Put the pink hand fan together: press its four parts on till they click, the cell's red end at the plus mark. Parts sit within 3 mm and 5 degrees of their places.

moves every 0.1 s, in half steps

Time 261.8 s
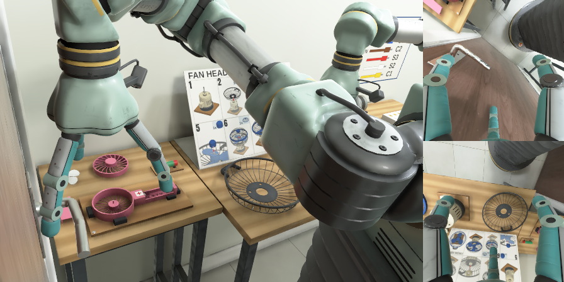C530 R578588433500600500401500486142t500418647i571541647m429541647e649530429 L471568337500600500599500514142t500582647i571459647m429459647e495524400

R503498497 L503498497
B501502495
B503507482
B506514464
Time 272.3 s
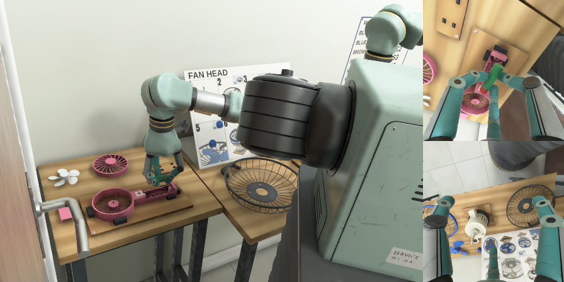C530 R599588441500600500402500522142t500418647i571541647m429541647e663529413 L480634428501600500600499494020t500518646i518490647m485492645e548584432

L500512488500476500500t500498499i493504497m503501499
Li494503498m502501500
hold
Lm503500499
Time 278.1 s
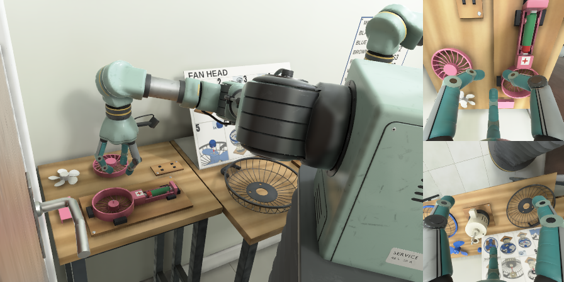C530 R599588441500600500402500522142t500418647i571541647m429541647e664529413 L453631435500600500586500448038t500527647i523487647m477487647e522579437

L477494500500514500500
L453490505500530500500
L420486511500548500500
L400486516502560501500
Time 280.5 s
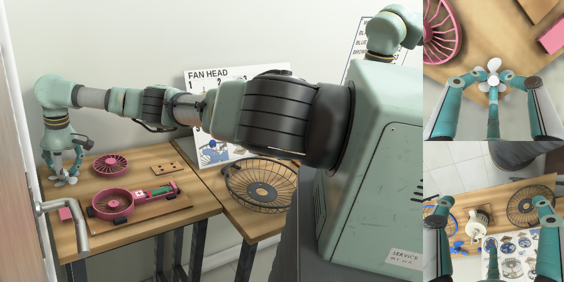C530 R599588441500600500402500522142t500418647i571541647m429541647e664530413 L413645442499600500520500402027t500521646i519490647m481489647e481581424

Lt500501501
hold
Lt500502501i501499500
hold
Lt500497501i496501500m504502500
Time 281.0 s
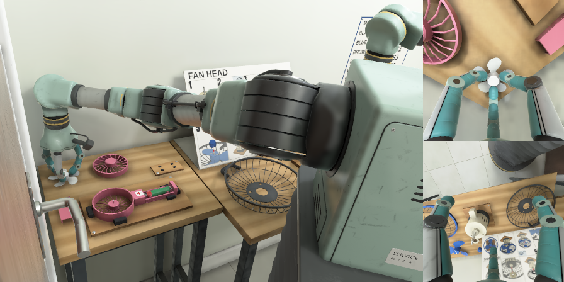C530 R599588441500600500402500522142t500418647i571541647m429541647e664530413 L413645442500600500520500402026t500521646i519490646m481489647e480581424

Li496502500m504503500
Lt500496500m504503500
Lt500498499i497502499m503502499
Lt500497499i496502498m504502498
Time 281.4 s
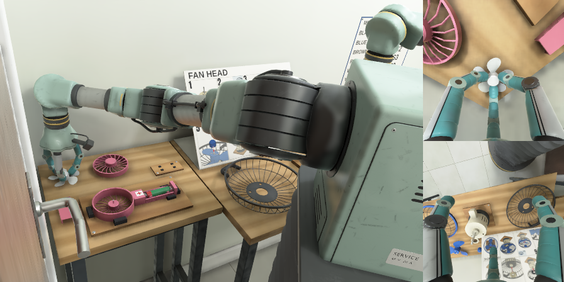C530 R599588441500600500402500522142t500418647i571541647m429541647e664530413 L413645442500600500520500402021t500518646i517490647m484491647e480581424

hold
L503496499
L504468498t500499499
L507438495
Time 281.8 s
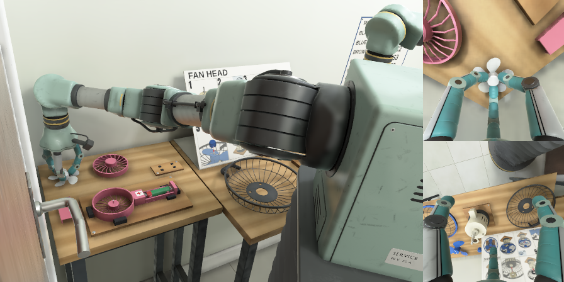C530 R599588441500600500402500522142t500418647i571541647m429541647e664530413 L413645442500600500520500402020t500518646i516490646m484491647e481580424

L528414479
L555414461500500500500
L586438439498500499500
L605466427e599482549
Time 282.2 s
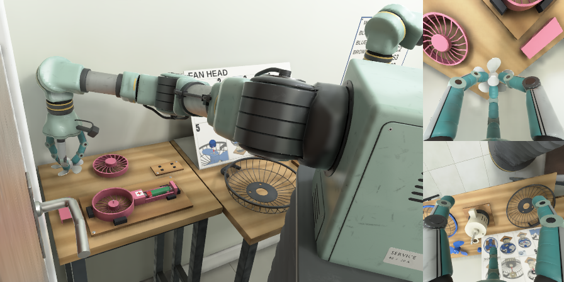C530 R599588441500600500402500522142t500418647i571541647m429541647e664530413 L419632437499600500520500402021t500518646i516491646m484491647e490574431

L616490420497500498500
L620498417495500497500
L618500416
L616502417
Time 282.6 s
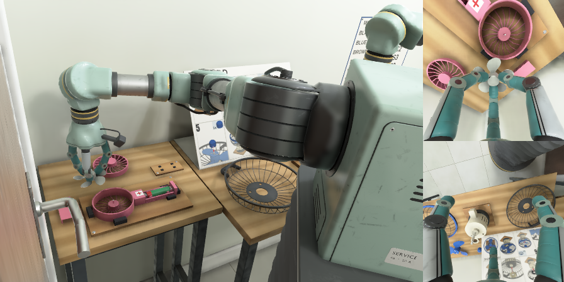C530 R599588441500600499402500522142t500418647i571541647m429541647e664530413 L439631424500600499520499402021t500518646i516491646m484491647e507573438

L597512429497500498500
L573520447
L542518469
hold
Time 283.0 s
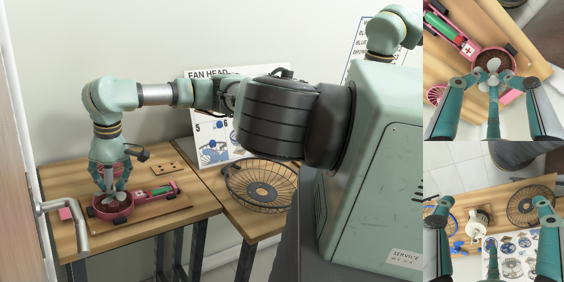C530 R599588441500600500402500522142t500418647i571541647m429541647e664529413 L452634415500600498520498402021t500518646i516491646m484491647e518575439

L506502494
hold
hold
L503504499499500497500
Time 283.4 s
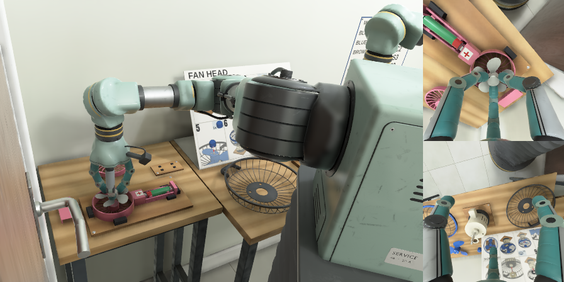C530 R599588441500600500402500522142t500418647i571541647m429541647e663529413 L453634414501600497520497402021t500518646i516491646m484491647e518575439

L503510499
L501514498
L501514498
L501510498
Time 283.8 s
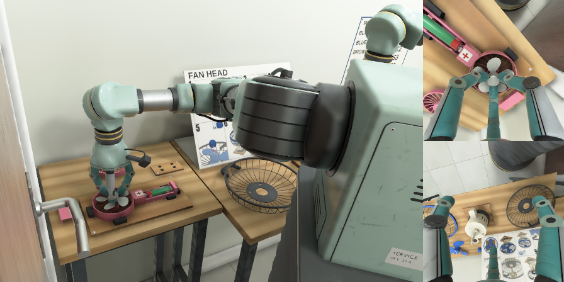C530 R599588441500600500402500522142t500418647i571541647m429541647e664530413 L453637415502600497520496402021t500518646i516491646m484491647e518577438

L501508498
L502506497
L502504497
L502504497
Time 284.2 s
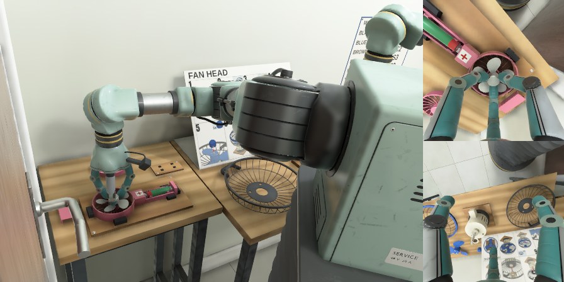C530 R599588441500600500402500522142t500418647i571541647m429541647e664530413 L453639414502600497520496402020t500518646i516491646m485491647e518579437

L501502498
hold
Li497503498
hold
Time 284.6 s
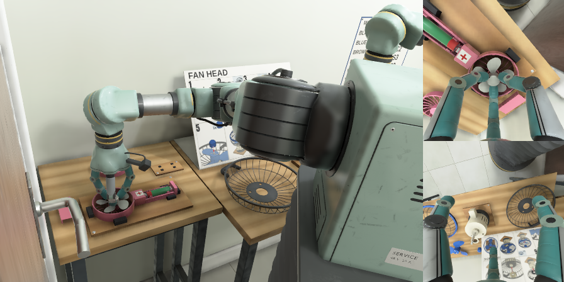C530 R599588441500600500402500522142t500418647i571541647m429541647e664530413 L453639414502600497520496402020t500519646i516491646m485491647e518579437

hold
Lt500499500i498501499m502501499
L501492498t500499500i500499500m500500501
L502484497503500502500t500501500i501499500m499499500
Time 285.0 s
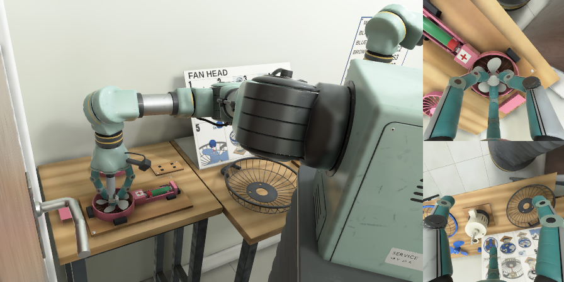C530 R599588441500600500402500522142t500418647i571541647m429541647e664530413 L453639415502600497520496402022t500519646i517491646m484491647e518579437

L502476497507500504500t500503500i502498500m497498500
L502478497i502499500
Li502499500m497498500
Lt500501500
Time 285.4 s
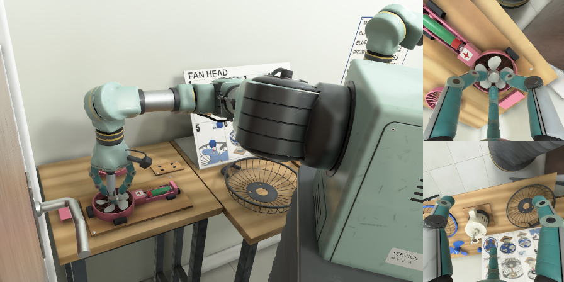C530 R599588441500600500402500522142t500418647i571541647m429541647e664530413 L453636415500600500520500402028t500522646i519489646m481489647e518577438

Lt500501500i501499500
hold
Lt500496500i497502500m504502500
L502494497t500489500i490506500m510506500
Lt500489500m510506500
Lt500498499i496502499m505503498
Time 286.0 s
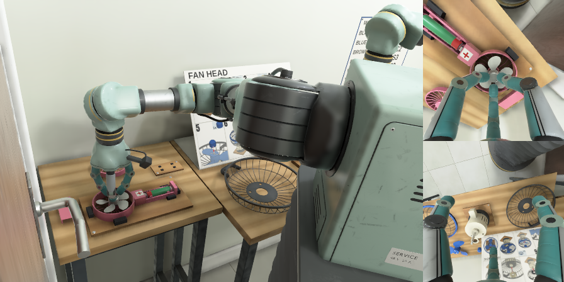C530 R599588441500600500402500522142t500418647i571541647m429541647e664530413 L453636414500600500520500402012t500514647i513493647m487493647e518577438

Lt500494497i492504496m509505495
Lt500499500i499501500m502501499
L503498499t500495499i495503498m505503498
L503500499t500495498i493504497m507504497
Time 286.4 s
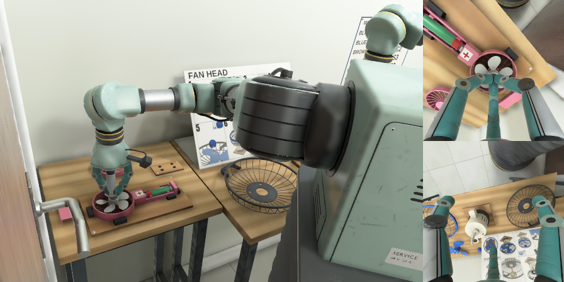C530 R599588441500600500402500522142t500418647i571541647m429541647e664530413 L453636414500600500520500402003t500510645i509495645m493496645e518577438

L503504499t500494497i492505495m508505496
L502512497t500501502i502499502m497498502
L502520497t500501501i500499501m500499501
L502524497t500499500i499500500m501500500
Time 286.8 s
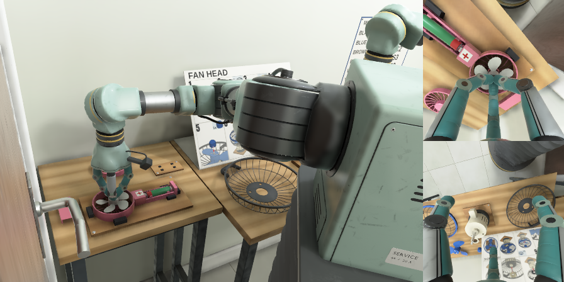C530 R599588441500600500402500522142t500418647i571541647m429541647e664529413 L453637414500600500520500402000t500508645i508496645m493496645e519578438

L501532498t500503502i502499502m498499502
L501532498i502499501m498499501
Lt500499500i498501499m502502499
Lt500497499i494504497m506504497
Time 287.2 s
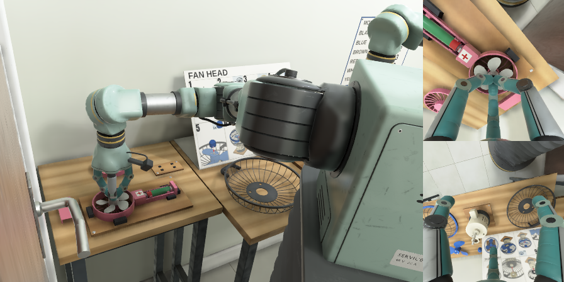C530 R600588441500600500402500522142t500418647i571541647m429541647e663530413 L453637414499600500520500402000t500507644i507495644m493495644e519579437

L500530500t500496498i492505496m508506496
hold
L497522501m507505497
L489490498501504498500t500505501i501500500m499500500
L474456494501508498500t500520503i515491503m484491503
L436450486500516500500t500529503i525485503m474485503e434442510
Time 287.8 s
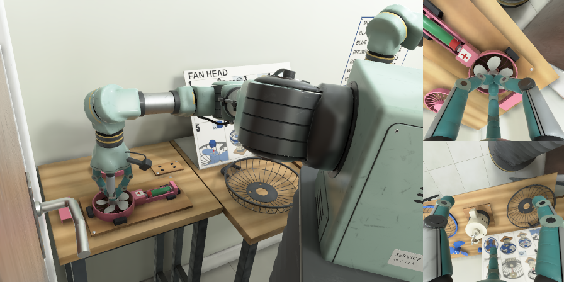C530 R599588441500600499402500522142t500418647i571541647m429541647e663530413 L452636414500600500518500402007t500514645i510495645m491495645e517577438

L401458479500522500500t500524502i523486502m476486502e400454497
L378484475500528500500
L374500477502528501500t500505500i507496500
L399520483502524501500
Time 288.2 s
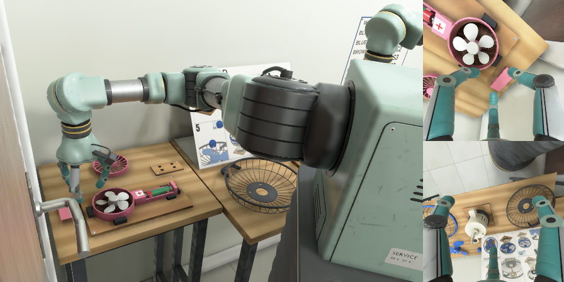C530 R599588441500600500402500522142t500418647i571541647m429541647e664529413 L434632411501600500505500400058t500538647i532481647m468481647e499571436

L433536488502516501500
L467532492
hold
L499502497
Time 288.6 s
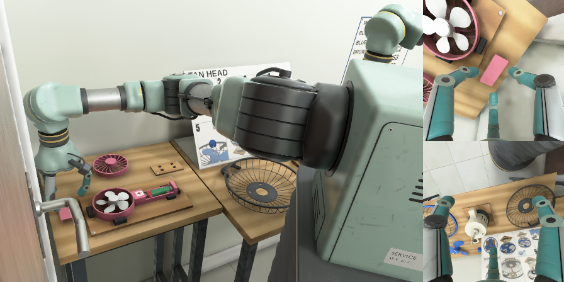C530 R599588441500600500402500522142t500418647i571541647m429541647e664530413 L425637410501600500497500400060t500538647i533481647m467481647e491575431

hold
hold
L496510495t500497500i498502500m502501500
L491522492499498502500t500496499i495503499m505503499
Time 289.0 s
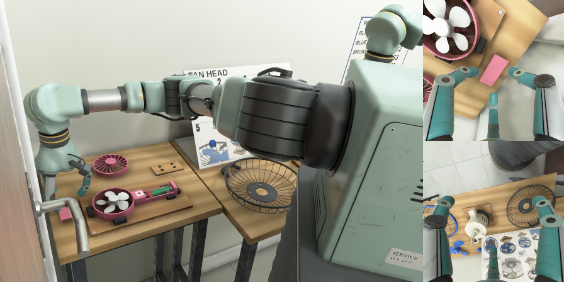C530 R599588441500600500402500522142t500418647i571541647m429541647e664530413 L425638410500600500497500400059t500538647i533481647m467481647e491576431

L491534492t500497500i498501500m502501500
L494536494t500497499i496502499m504502499
L499534495t500500501i501500500m499500500
L500526496t500501500
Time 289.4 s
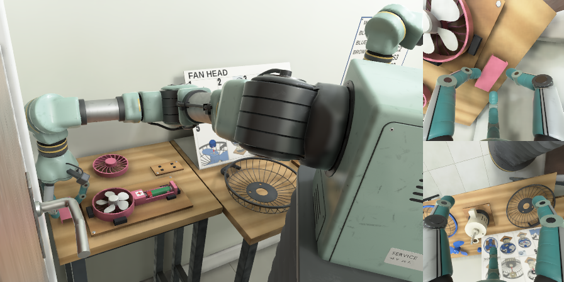C530 R599588441500600500402500522142t500418647i571541647m429541647e664530413 L423644409500600500498500400051t500534646i529483646m471483646e490581429

L502518497
L501510498
hold
hold
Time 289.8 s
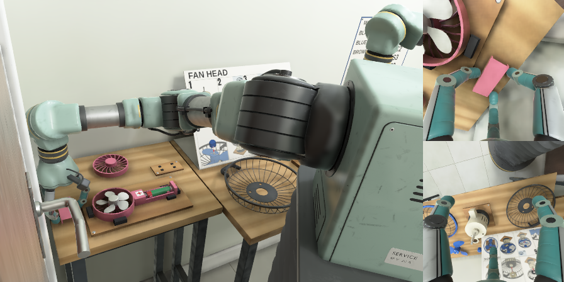C530 R599588441500600500402500522142t500418647i571541647m429541647e664530413 L423647409500600500498500400054t500535646i530483646m470483646e491583428

hold
Lt500496500i497501500m503501500
Li496501500m504502500
Lt500495500i496502500
Lt500496500i496502500m503502500
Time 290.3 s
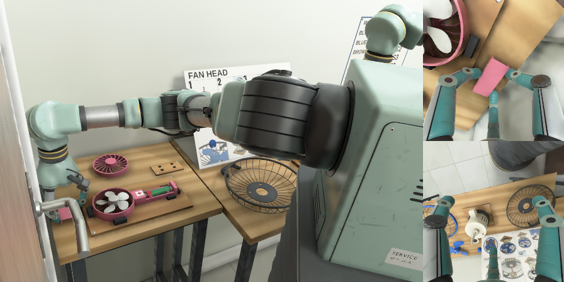C530 R599588441500600500402500522142t500418647i571541647m429541647e664530413 L423647409500600500498500400047t500531647i528484646m472484646e490583428

Lt500499500i498501500m502501500
Lt500497499i495503499m505502499
Li495503498
Lt500495499i493504498m505502499
L502492497
L502472497
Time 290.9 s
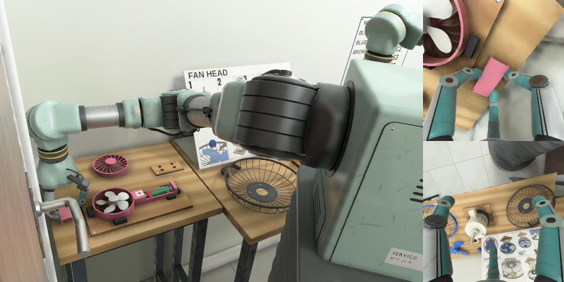C530 R599588441500600500402500522142t500418647i571541647m429541647e664530413 L423647409500600500498500400043t500528646i528484646m475487646e490583428

L504446498500498500500t500498499m504500499
L515418502500488500500i494504498m504499499
L533406508499474502500
L566426518499450502500
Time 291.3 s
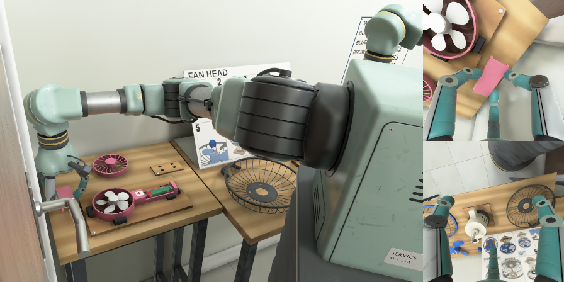C530 R599588441500600500402500522142t500418647i571541647m429541647e664530413 L425636409499600500504500400042t500528646i528484646m475487646e492576432

L595456528498428503500
L614484534500410504500
L619496538499404506500
L620500536499402506500m504498499
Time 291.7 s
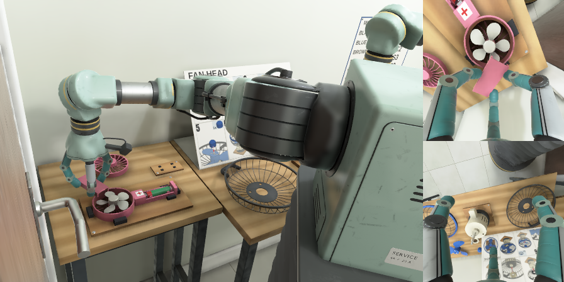C530 R599588441500600499402500522142t500418647i571541647m429541647e664530413 L442631415497600498548500412042t500528646i528484646m476487646e510577437

L620502536500404504500
L620502536501404505500
L620500536503404506500m503502499
L620500536503402506500e632538468
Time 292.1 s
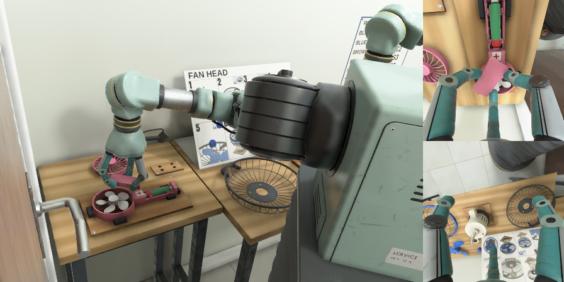C530 R599588441500600500402500522142t500418647i571541647m429541647e663529413 L462632421495600496587503451042t500528646i528484646m476486646e532585435

L616504535503406506500e623536461
L592516529504426505500
L564530517502450504500m503499500
L531526507502474501500
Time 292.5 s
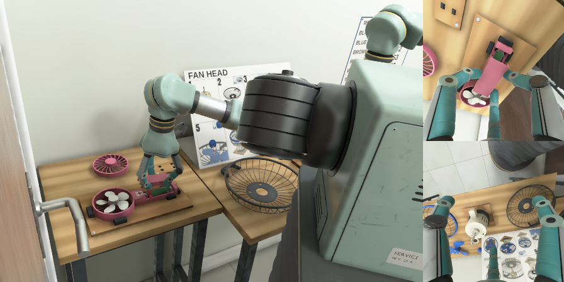C530 R599588441500600500402500522142t500418647i571541647m429541647e663529413 L478634427493600495600507494042t500528646i528484646m476488645e550591428

hold
hold
Lm504499499
L501498498
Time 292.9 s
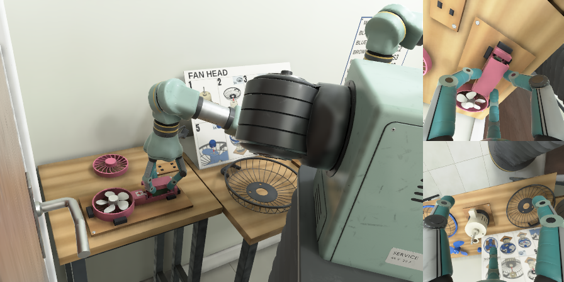C530 R599588441500600500402500522142t500418647i571541647m429541647e663529413 L480636427494600495600506499042t500528646i528484646m476487646e551593427

hold
L502504497502502501500
L502510497503504502500
L502512497
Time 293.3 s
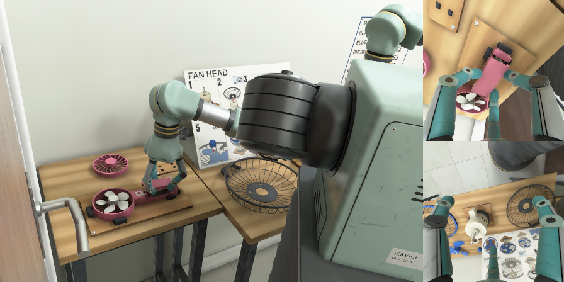C530 R599588441500600500402500522142t500418647i571541647m429541647e663529413 L480638427493600496600507498042t500528646i528484646m476487646e551594426

L504510498
hold
L503502499502500497500i494504499m504498499
L501502498504500493500
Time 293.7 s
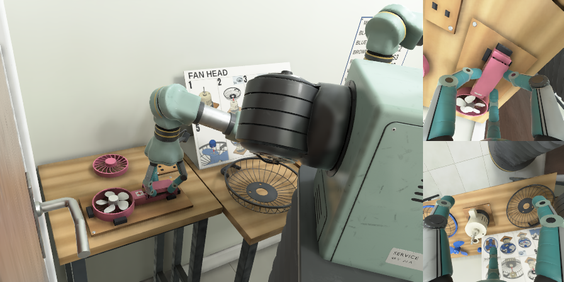C530 R599588441500600500402500522142t500418647i571541647m429541647e663529413 L480639427493600497600507498042t500528646i528484647m476487646e552596425

L499504497506500490500
L499506497506500490500i494505498
L498506496505500491500
L499506497i493504498m502501499
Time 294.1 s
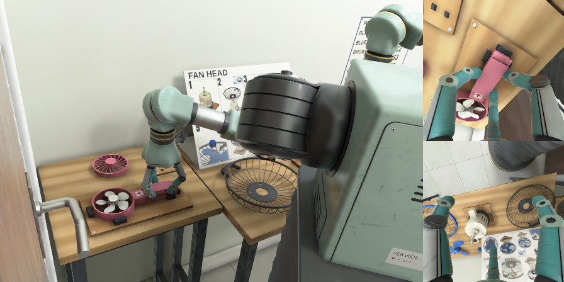C530 R599588441500600500402500522142t500418647i571541647m429541647e663529413 L480641427499600500600501498042t500528646i529484647m477486646e549595426

L499504497502502497500
hold
hold
hold
L502496497i495503499
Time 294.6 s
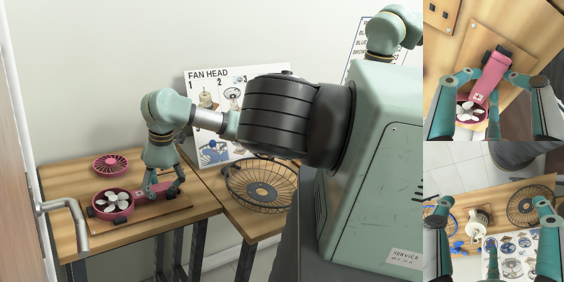C530 R599588441500600500402500522142t500418647i571541647m429541647e663529413 L480641427500600500600500497042t500528646i528484647m476488645e548595427

L502490497t500499500i498501500m501500500
L502474497t500501500i501500500m499500500
L501460498t500502500i502499500m498499500
L498462503t500504500i503499500m497498500
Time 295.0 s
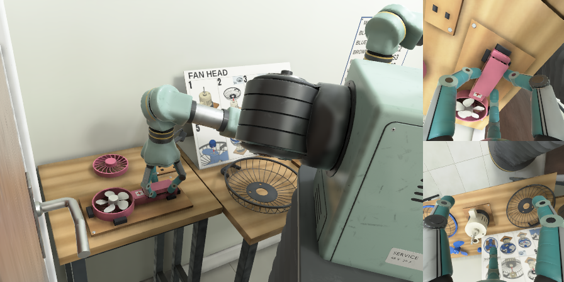C530 R599588441500600500402500522142t500418647i571541647m429541647e663529413 L480638427500600500600500497044t500529646i530483647m475488645e548592428

L494476510t500504500i503498500m496497500
L485492526t500504500i501499499
L478500538t500503501m497497501
L481506533t500503501
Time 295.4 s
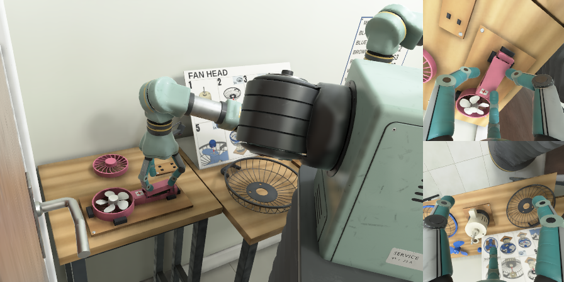C530 R599588441500600500402500522142t500418647i571541647m429541647e663529413 L478636431500600500600500497052t500533646i531482646m471485646e546590430

L487508518
L498512503m499499500
L501516498m498498500
L503522499m498498501
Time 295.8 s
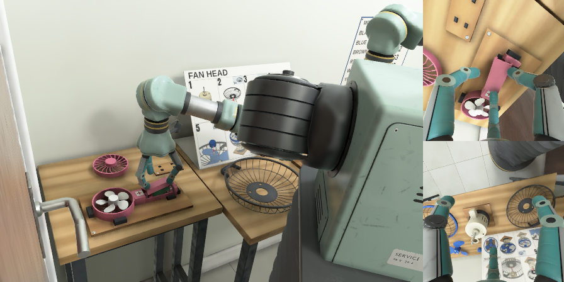C530 R600588441500600500402500522142t500418647i571541647m429541647e663529413 L476637433500600500600500497055t500537646i531482646m471483646e544591430

L500528500
L499534502501498503500i499501500m499499501
L503536499m501499501
L503534499m501499502
